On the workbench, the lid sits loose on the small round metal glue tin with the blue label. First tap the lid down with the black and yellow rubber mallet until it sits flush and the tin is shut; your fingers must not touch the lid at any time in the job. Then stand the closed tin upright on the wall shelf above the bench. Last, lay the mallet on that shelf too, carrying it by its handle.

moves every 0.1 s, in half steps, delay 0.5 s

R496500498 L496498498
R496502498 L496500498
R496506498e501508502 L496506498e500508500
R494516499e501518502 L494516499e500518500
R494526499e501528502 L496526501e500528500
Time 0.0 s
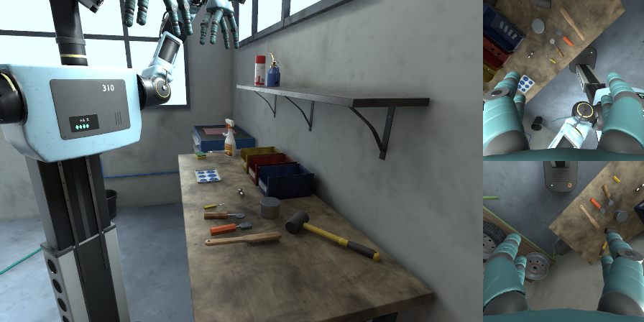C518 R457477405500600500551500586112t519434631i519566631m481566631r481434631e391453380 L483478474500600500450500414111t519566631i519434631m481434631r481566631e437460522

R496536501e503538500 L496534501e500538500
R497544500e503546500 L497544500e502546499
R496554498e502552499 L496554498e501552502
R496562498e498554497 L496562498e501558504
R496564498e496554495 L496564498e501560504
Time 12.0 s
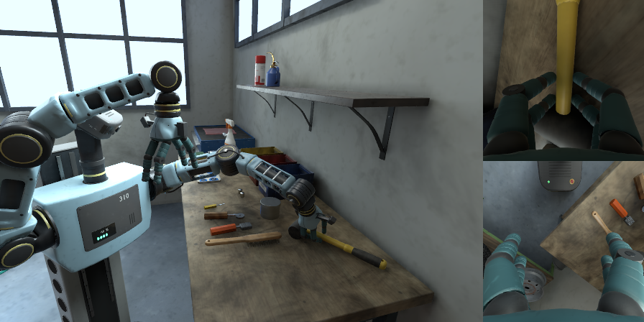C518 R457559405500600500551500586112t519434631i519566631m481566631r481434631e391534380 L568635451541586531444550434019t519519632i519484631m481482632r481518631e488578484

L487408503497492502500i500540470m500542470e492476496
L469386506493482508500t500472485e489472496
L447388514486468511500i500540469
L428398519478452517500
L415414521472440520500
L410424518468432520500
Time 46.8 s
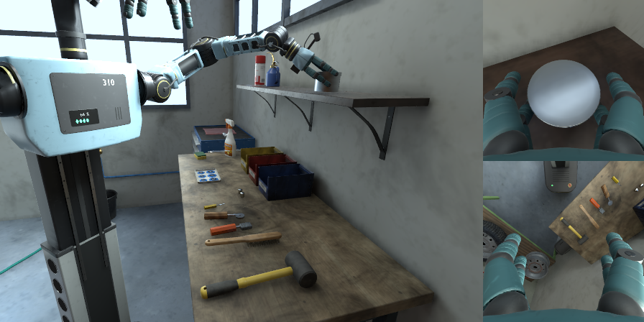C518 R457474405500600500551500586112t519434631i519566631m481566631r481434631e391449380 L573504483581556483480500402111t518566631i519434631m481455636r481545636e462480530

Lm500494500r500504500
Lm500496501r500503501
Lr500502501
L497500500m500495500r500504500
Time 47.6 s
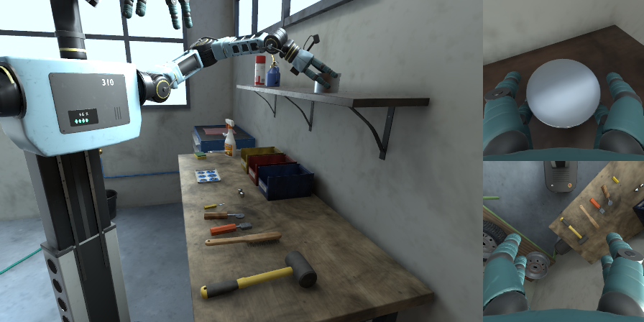C518 R457474405500600500551500586112t519434631i519566631m481566631r481434631e391449380 L573505483581556483480500402111t518566631i519434631m481452636r481548636e462480530

Lm500497498r500504498
hold
hold
L475484504
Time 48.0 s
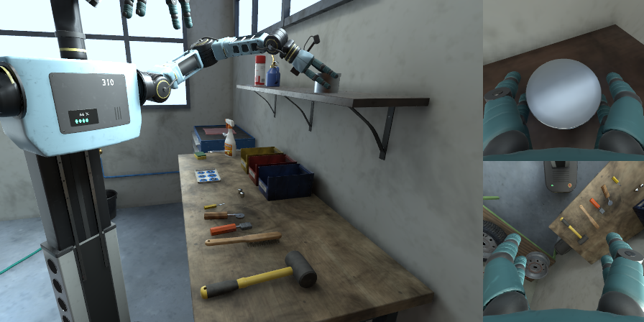C518 R457474405500600500551500586112t519434631i519566631m481566631r481434631e391449380 L573505483581556483480500402111t518566631i519434631m481439634r481560634e462481531

L453470509
L436456512
L427454512
L422456508
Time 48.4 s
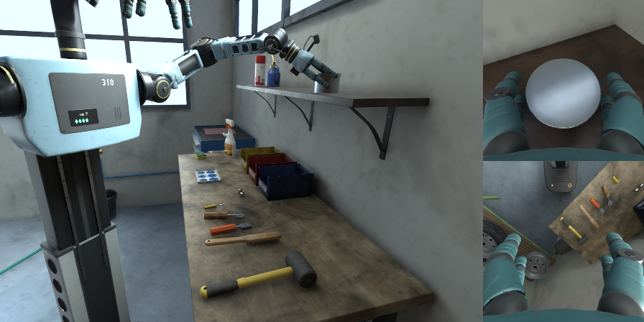C518 R457474405500600500551500586112t519434631i519566631m481566631r481434631e391449380 L573505483581556483480500402111t518566631i519434631m481434631r481565631e462481531

L416464503
L403474493501500502500
L390484483
L378490474
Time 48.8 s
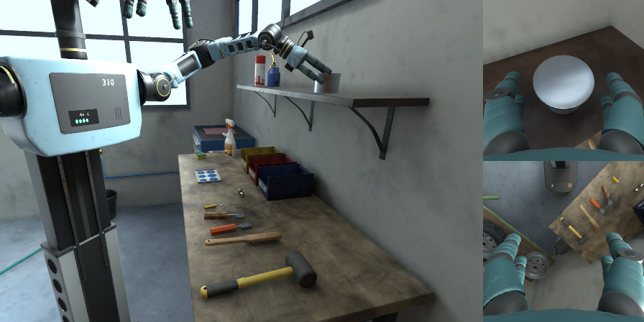C518 R457474405500600500551500586112t519434631i519566631m481566631r481434631e391449380 L567500484582555483480500402111t518566631i519434631m481434631r481566631e459482534

L372494471e432492523
L388498474
L410500480
L446500487
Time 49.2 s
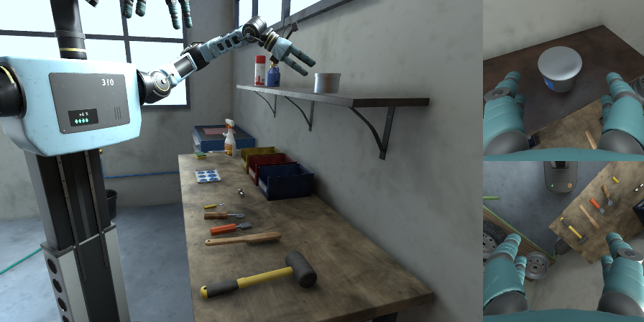C518 R457474405500600500551500586112t519434631i519566631m481566631r481434631e391449380 L553495485582555483479500402111t518566631i519434631m481434631r481566631e452484540

R499500498
L490500497
hold
hold
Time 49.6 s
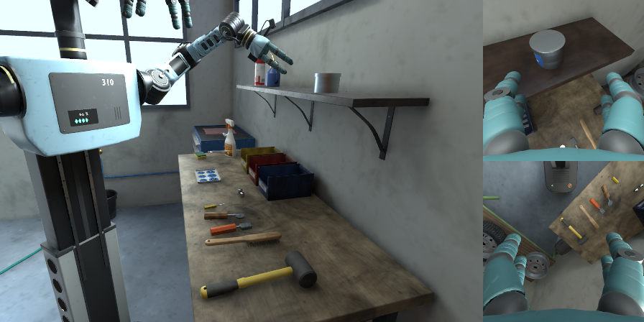C518 R456474405500600500551500586112t519434631i519566631m481566631r481434631e391449380 L534494480582555483480500402111t518566631i519434631m481434631r481566631e441484544

hold
hold
hold
L493496498
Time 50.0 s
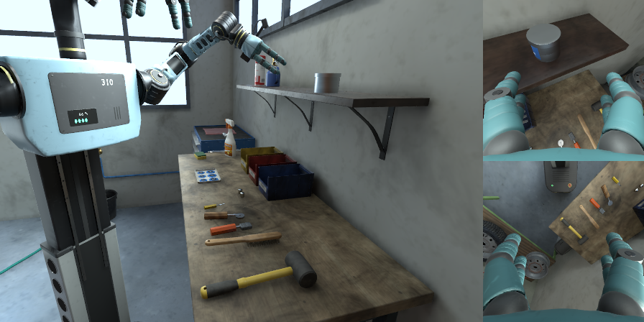C518 R457474405500600500551500586112t519434631i519566631m481566631r481434631e391449380 L530494479581556483480500402111t518566631i519434631m481434631r481566631e438484545

hold
hold
hold
hold
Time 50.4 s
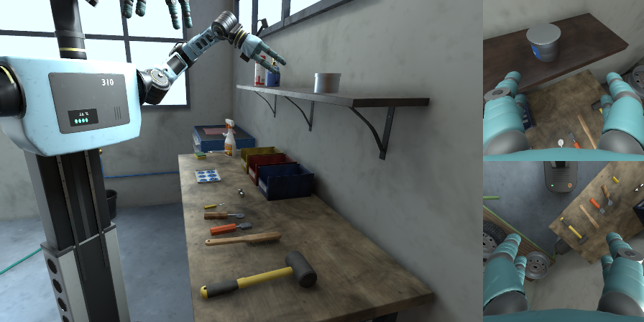C518 R457474405500600500551500586112t519434631i519566631m481566631r481434631e391449380 L530494479581556483480500402111t518566631i519434631m481434631r481566631e438484545

hold
Le523530507
Le547560511
Le564582510
Le568584502
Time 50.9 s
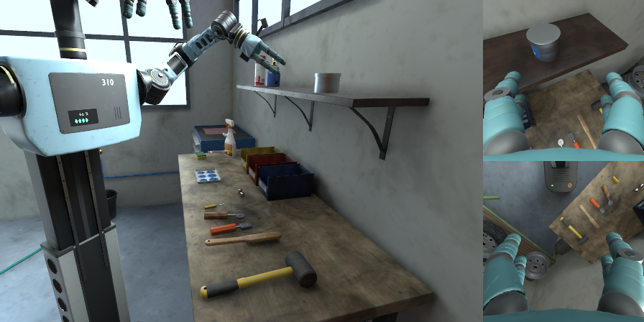C518 R457474405500600500551500586112t519434631i519566631m481566631r481434631e391449380 L530494479581556483480500402111t518566631i519434631m481434631r481566631e437484545

Le562574494
Le552564492
Le544554491
L491514489501498504500t500490500i500509500m500510500r500491500
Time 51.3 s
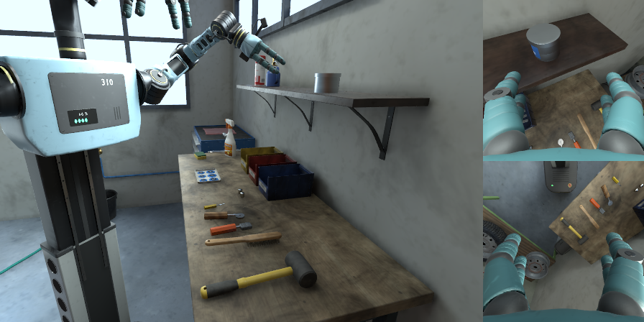C518 R456474405500600500551500586112t519434631i519566631m481566631r481434631e391449380 L529494479581556483479500402111t518566631i519434631m481434631r481566631e440487546

L487560467501496514500t500488500i500512500m500512500r500488500
L482604445503494526500t500489500m500512500r500489500
L477634429503492533500t500489499i500510499m500511499r500489499
L473644424503492536500t500489500i500510500m500511500r500489500
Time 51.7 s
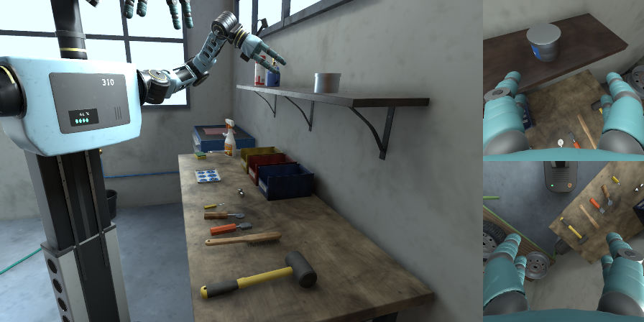C518 R457474405500600500551500586112t519434631i519566631m481566631r481434631e391449380 L530494479581556483479500402111t518566631i519434631m481434631r481566631e450500546

L471646421501490537500t500488500i500511500m500511500r500489500e564544455
Re501500502 L466646422499490537500t500488500i500511500m500512500r500488500e563546450
L464642419497490538500t500488500i500511500m500512500r500489500e561552444
L461642419497490538500t500488500i500511500m500512500r500489500
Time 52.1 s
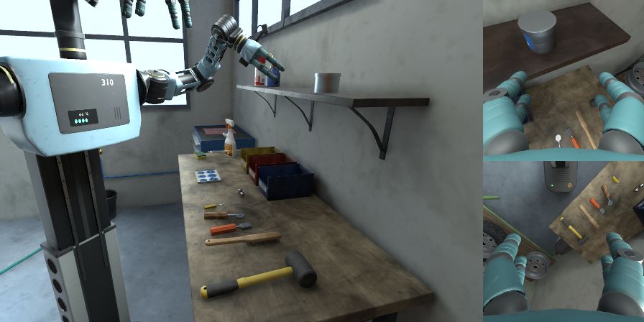C518 R456474405500600500551500586112t519434631i519566631m481566631r481434631e391449380 L528502475578561484481499402094t519555631i519444632m481445631r481556632e456505544

L460638414497490538500t500495500i500511500m500510500r500489500
L462640413495490539500t500496500i500505500m500505500r500495500
L459638410494488538500t500498500i500505500m500504500r500495500
L459636410493488539500t500497499i500504499m500504499r500496499
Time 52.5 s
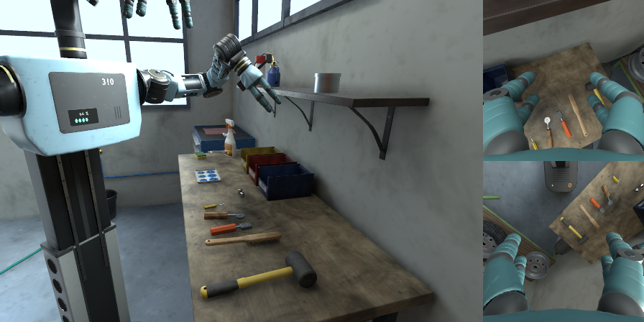C518 R457474405500600500551500586112t519434631i519566631m481566631r481434631e391449380 L524526463564576489487497401069t519541631i519456632m481457631r481543631e467512537

L457634407491488537500t500491498i500514497m500514497r500486497
L457630404489488537500t500499500i500502500m500501500r500499500
L456630402489486537500t500502501
L456628400489486537500
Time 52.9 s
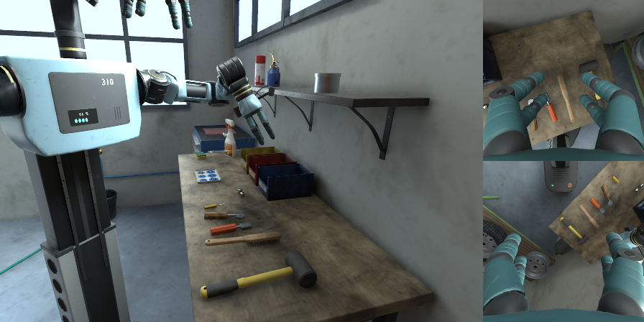C518 R457474405500600500551500586112t519434631i519566631m481566631r481434631e391449380 L518550449547588491494493400048t519531631i519467632m481469631r481532631e476522526

L458626398486486537500
L461624396486486537500i500499500
L461622396485484535500
L463622399485486532500
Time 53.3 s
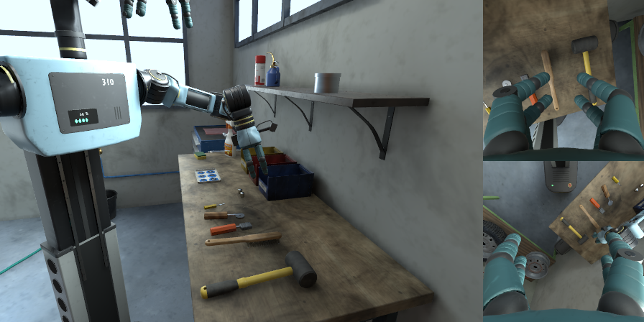C518 R457474405500600500551500586112t519434631i519566631m481566631r481434631e391449380 L512573434527596489503488401033t519525630i519475630m481477630r481524630e481534513

L466622412487488526500
L473616430490492516500
L481596454493494508500
L488568472
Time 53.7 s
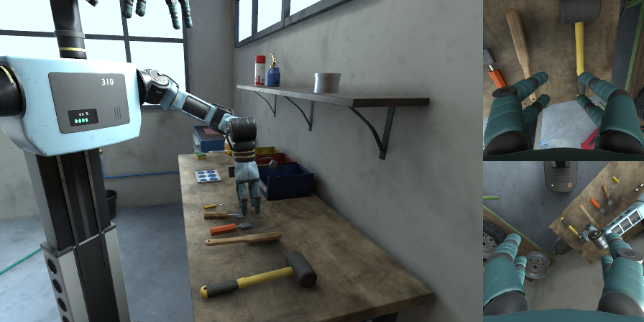C518 R457474405500600500551500586112t519434631i519566631m481566631r481434631e391449380 L505594417507599485514484402041t519529631i519471631m481472631r481529631e481545499

L496538488
hold
hold
hold
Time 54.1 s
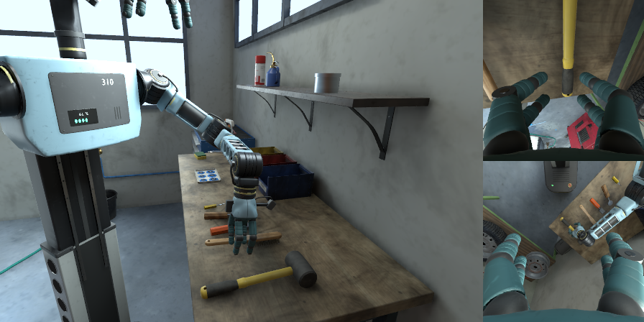C518 R457474405500600500551500586112t519434631i519566631m481566631r481434631e391449380 L499615402492597479524481405042t519529631i519471631m481471631r481529631e477554485

hold
hold
hold
hold
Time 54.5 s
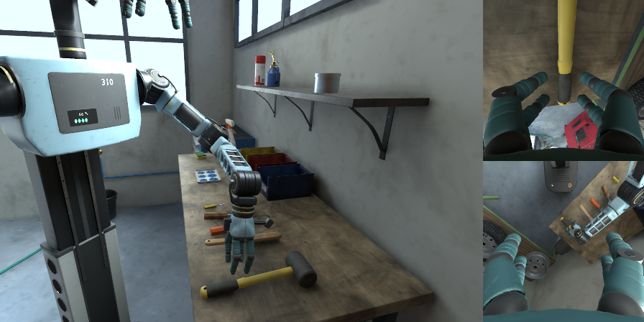C518 R457474405500600500551500586112t519434631i519566631m481566631r481434631e391449380 L498624398491597477526480405042t519529631i519471631m481471631r481529631e475557481

L500500500
L501500502
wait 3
L498502497
L494518492498500501500
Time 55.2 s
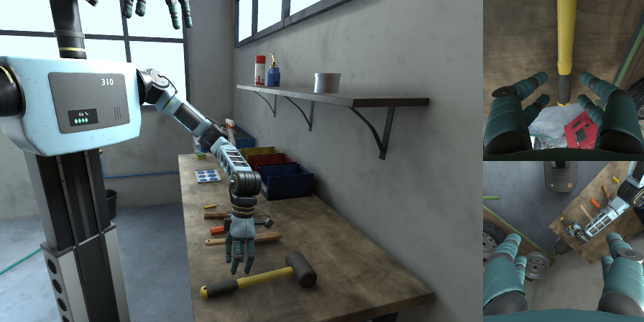C518 R457474405500600500551500586112t519434631i519566631m481566631r481434631e391449380 L498624398491597477526479406042t519529631i519471631m481471631r481529631e475557481

L492538486
L489554483
L489558483
L490550485
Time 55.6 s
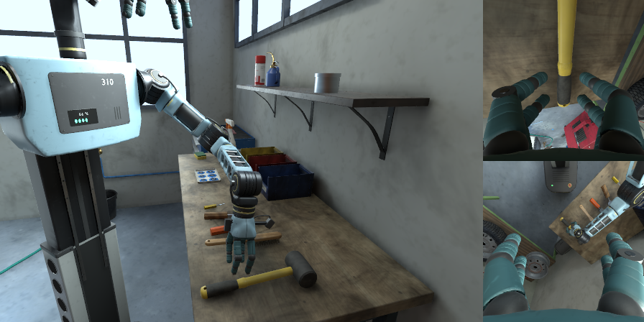C518 R457474405500600500551500586112t519434631i519566631m481566631r481434631e391449380 L499624399491597476526479406042t519529631i519471631m481471631r481529631e475557481

L491540489
hold
L496510498
L497502500
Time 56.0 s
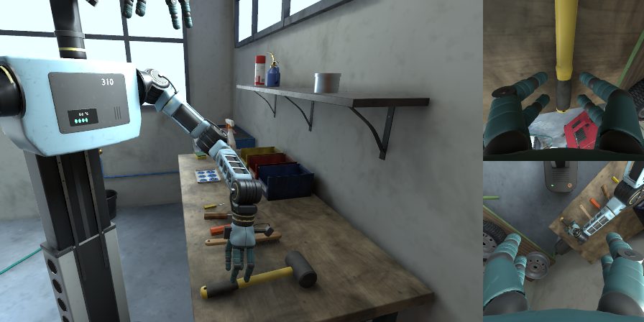C518 R457474405500600500551500586112t519434631i519566631m481566631r481434631e391449380 L498630396490597476526479406042t519529631i519471631m481471631r481529631e473558478

hold
hold
hold
Lt500495500i500505500m500505500r500495500
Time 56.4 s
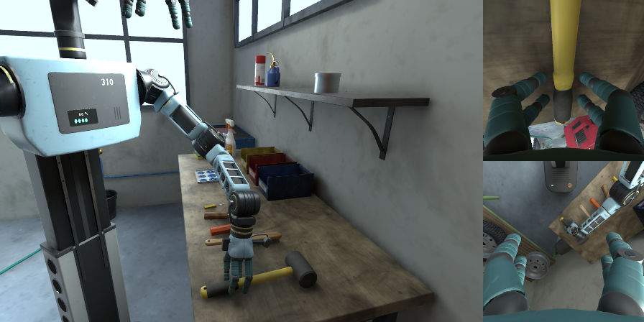C518 R457474405500600500551500586112t519434631i519566631m481566631r481434631e391449380 L497636395490597476526479406042t519529631i519471631m481471631r481529631e471559474

hold
Lt500494500m500505500r500495500
Lt500494500i500505500m500505500r500495500
Lt500494500i500504500m500505500r500495500
Lt500494500i500504500m500505500r500495500
Lt500494500i500504501m500500499r500499500
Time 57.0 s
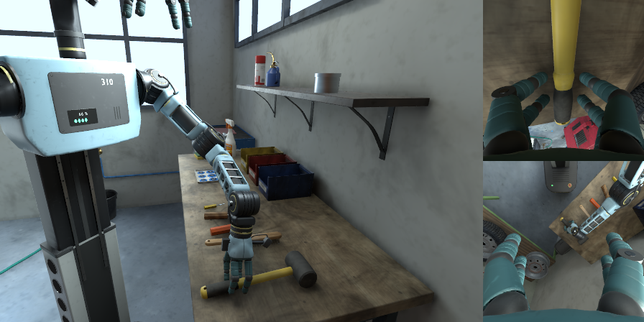C518 R457474405500600500551500586112t519434631i519566631m481566631r481434631e391449380 L497637395491597476526479406040t519528631i519471631m481472631r481528631e471559474

Lt500500499i500504500m500500499
Lt500500499i500502500
Lt500487495i500517494m500520494r500481493
Lt500475489i500532483m500535483r500465482
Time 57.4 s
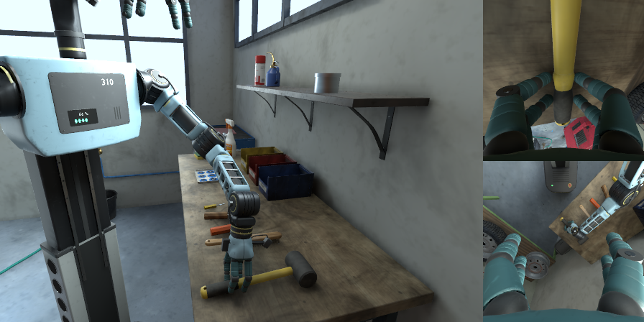C518 R457474405500600500551500586112t519434631i519566631m481566631r481434631e391449380 L497637395490597476526479406027t519521631i519477631m481477631r481523631e471559474

Lt500468483i500542472m500545472r500455471
Lr500457472
Lt500471483i500541472r500459473
hold
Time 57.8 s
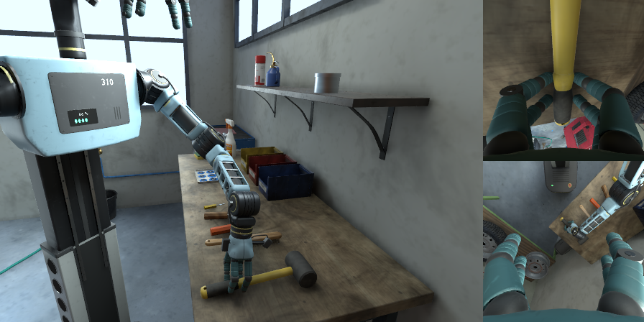C518 R457474405500600500551500586112t519434631i519566631m481566631r481434631e391449380 L497637395490597476526479406023t519519631i519480631m481477631r481522632e471559474

Li500542471r500459473
hold
hold
L497470500
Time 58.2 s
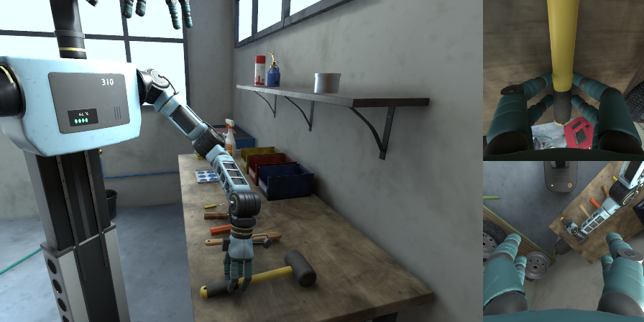C518 R457474405500600500551500586112t519434631i519566631m481566631r481434631e391449380 L497637395490596475526479406017t519516630i519482631m481479631r481518630e471560474

L497442500
L500418503500498497500
L502406509500496497500
L504392525499488496500
L507384541499480496500
L510380558498470494500
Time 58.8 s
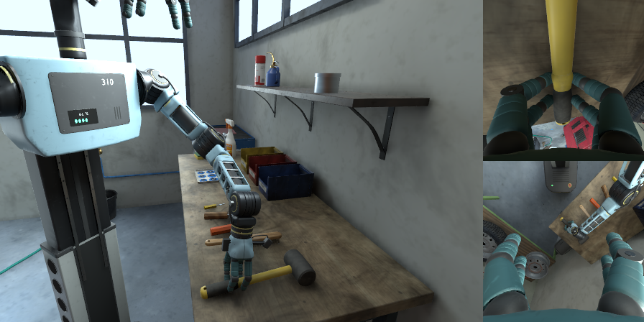C518 R457474405500600500551500586112t519434631i519566631m481566631r481434631e391449380 L497636395489596475526479406017t519515630i519482631m481479631r481518630e471559474

L513378568498464494500
L517378576498462494500
L516376579499462493500
L516376579499462493500
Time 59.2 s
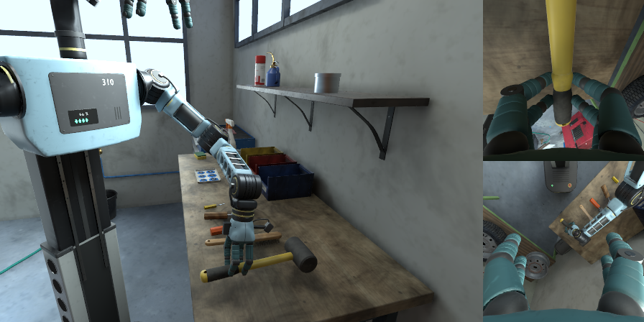C518 R457474405500600500551500586112t519434631i519566631m481566631r481434631e390449380 L497622396489596474529478407017t519515630i519481631m481479630r481518630e475556480

L516376579499460493500
L518378580499460493500
L518378580499462493500t500472484i500543469
L517380583501462492500
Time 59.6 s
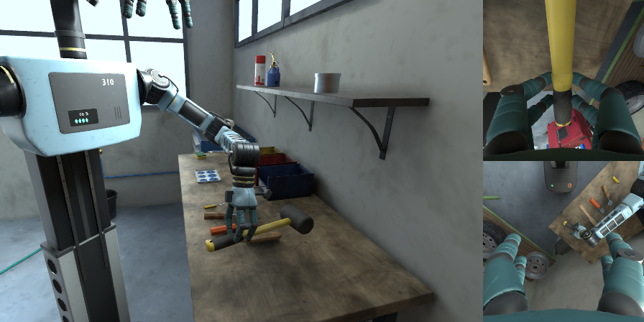C518 R457474405500600500551500586112t519434631i519566631m481566631r481434631e391449380 L500603406495595471545476414017t519515630i519481631m481479630r481519630e478551495

L517380583501462492500
L517380583502462493500
L517380583502462493500
L516380584502462493500
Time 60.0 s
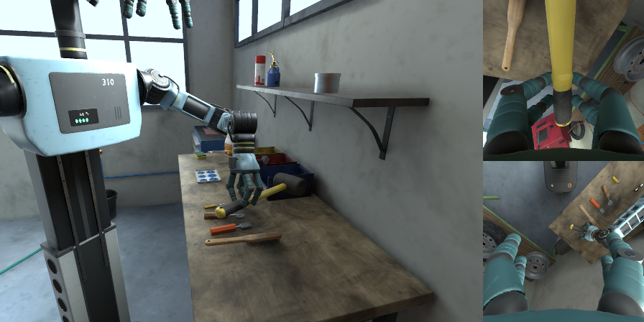C518 R457474405500600500551500586112t519434631i519566631m481566631r481434631e391449380 L503584419504595468562473427017t519515630i519481631m481479630r481519630e478544508

L517380586502462493500
L516382587504464492500
L517382589504464492500
L515384590504464492500
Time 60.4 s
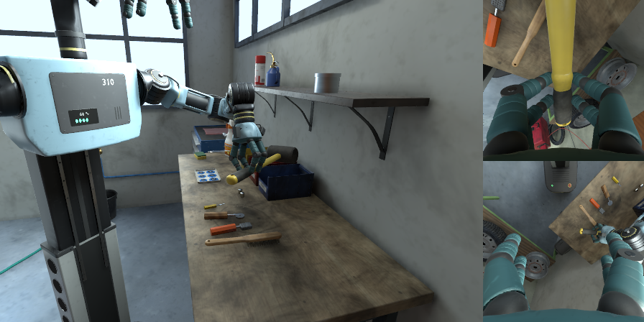C518 R457474405500600500551500586112t519434631i519566631m481566631r481434631e391449380 L507565432513594469576470442017t519515630i519481631m481479630r481519630e477534520

L514384591502464493500
L512384590503464495500
L511384591505464493500
L511386591505464493500
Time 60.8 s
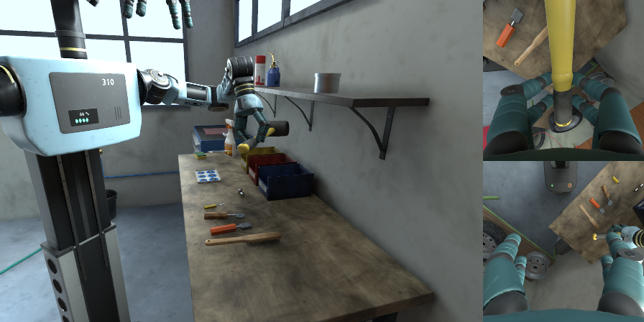C518 R457474405500600500551500586112t519434631i519566631m481566631r481434631e391449380 L510546446522593471585467460017t519515630i519481631m481479630r481519630e474524528

Re504504502 L510390589505464493500e503472498
L507408576506470495500e500472497
Re504502502 L503428559506476495500e498468501
Re505502503 L500442546506482498500e494466502
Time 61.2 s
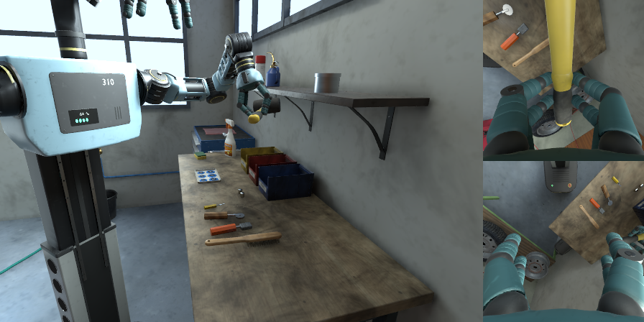C518 R457474405500600500551500586112t519434631i519566631m481566631r481434631e391449380 L514528461530592476591465478017t519515630i519481631m481479630r481519630e470515534

L501450540506484498500e490464503
L501452537506486498500t499473485i500543468e490464503
L500454536505486496500e491468502
L499454534505486496500e488466502
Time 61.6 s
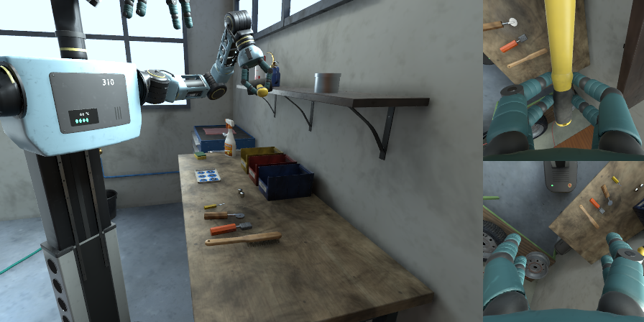C518 R457474405500600500551500586112t519434631i519566631m481566631r481434631e391449380 L516510475537591482592462495017t519515630i519481631m481479630r481519630e469511535

L497462528e484464505
L496474518504492499500
L495486509504496499500
hold
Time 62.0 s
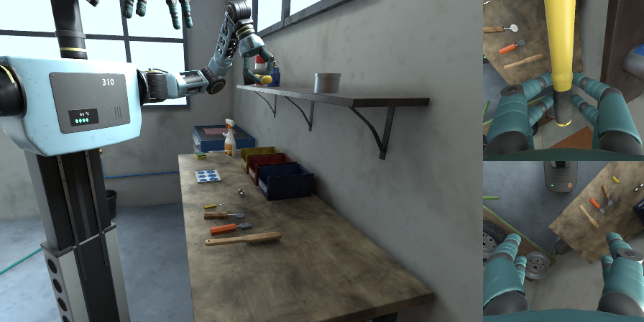C518 R457474405500600500551500586112t519434631i519566631m481566631r481434631e390449380 L517502482539591487592461504017t519515630i519481631m481479630r481519630e467505536

L494494499507500499500
L495496497
L495494497508500501500
hold
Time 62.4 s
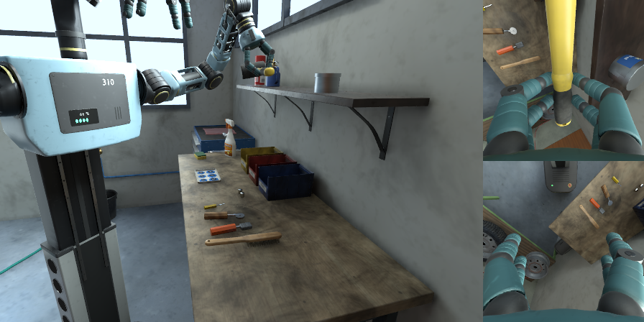C518 R457474405500600500551500586112t519434631i519566631m481566631r481434631e391449380 L518497487541591489591460510017t518515630i519481631m481479630r481519630e465501537

hold
hold
L494496499
hold
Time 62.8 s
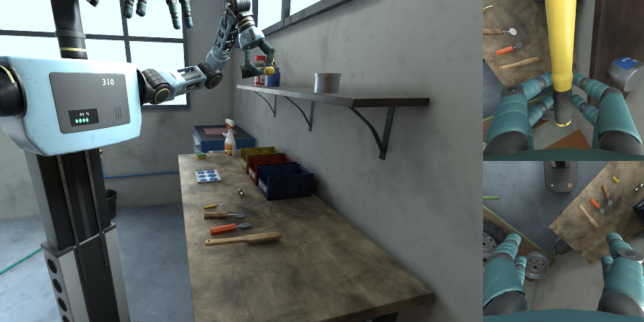C518 R457474405500600500551500586112t519434631i519566631m481566631r481434631e391449380 L518496488541591490591460510017t518515630i519481631m481479630r481519630e464500537

L493496498
L492496499
L490496497507500499500
hold
L493496498t500473486i500543467m500543474r500459474
hold
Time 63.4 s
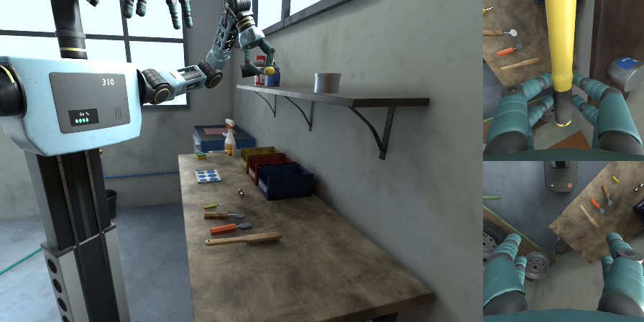C518 R457474405500600500551500586112t519434631i519566631m481566631r481434631e391449380 L518496488541591491591460510017t518515630i519481631m481479630r481519630e464500537

hold
L526498530504500505500
L557500562503500508500
L581502589502500509500
